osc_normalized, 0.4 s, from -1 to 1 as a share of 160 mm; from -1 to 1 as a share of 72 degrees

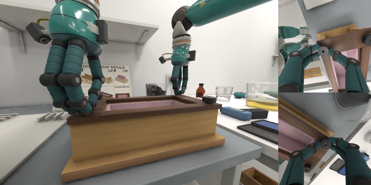R 558 -95 130, 3 0 -100, 84 -54 3, 20, tips 0 -18 144, 12 18 146, -12 21 147. L 349 124 130, -1 0 -100, 100 6 -1, 21, tips 0 18 144, 12 -20 146, -12 -20 146. Base. Head 7 9. Camera 196 11 173, 98 11 -15, 12 -99 0

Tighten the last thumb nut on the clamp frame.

[0.013, 0.007, -0.001, 0.013, -0.006, -0.691, 0.92, 0.000, -0.008, 0.004, 0.000, 0.007, 0.002, 0.000, 0.007, 0.006, -0.008, -0.010, -0.001, -0.002, 0.005, -0.693, 0.90, 0.000, -0.007, 0.000, 0.000, 0.000, 0.000, 0.000, 0.000, 0.000, 0.000, 0.000, 0.000, 0.000, 0.000]
